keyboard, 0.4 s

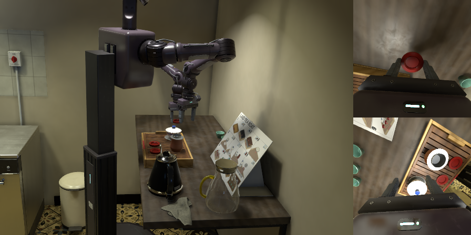R 89 591 1785, 0 100 0, -79 0 -61, 74. L 41 696 2078, 1 100 1, 95 -1 30, 59. Base. Camera 1640, 2 31 95, 100 -6 0

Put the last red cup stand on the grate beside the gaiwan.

R> d79 r3 s18 L> a51 r20 s82 x10
